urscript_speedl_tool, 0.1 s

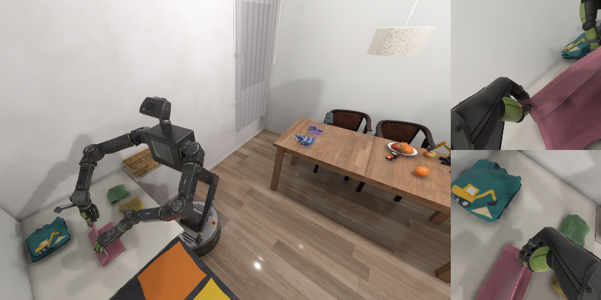R -841 912 572, 17 92 -36, -69 37 63, 0, tips 16 41 124, 21 53 126, 3 49 126, -12 47 121, -28 49 109. L -673 915 427, -39 87 -29, 69 49 53, 0, tips 17 -44 122, 22 -58 125, 4 -56 124, -12 -53 122, -28 -55 110. Base. Camera 1774, -2 58 81, 100 4 0

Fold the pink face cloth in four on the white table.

speedl(in_tool([-0.082, 0.020, 0.036, 0.00, 0.00, 0.00]), a=5) # right
rq_move(255) # right
set_thumb([0.000, 0.000, 0.000]) # right
set_index([0.000, 0.000, 0.000]) # right
set_middle([0.000, 0.000, 0.000]) # right
set_ring([0.000, 0.000, 0.000]) # right
set_little([0.000, 0.000, 0.000]) # right
speedl(in_tool([0.010, 0.083, 0.013, 0.10, -0.02, -0.07]), a=5) # left
rq_move(255) # left
set_thumb([0.000, 0.000, 0.000]) # left
set_index([0.000, 0.000, 0.000]) # left
set_middle([0.000, 0.000, 0.000]) # left
set_ring([0.000, 0.000, 0.000]) # left
set_little([0.000, 0.000, 0.000]) # left
set_base([0.000, 0.000, 0.00])
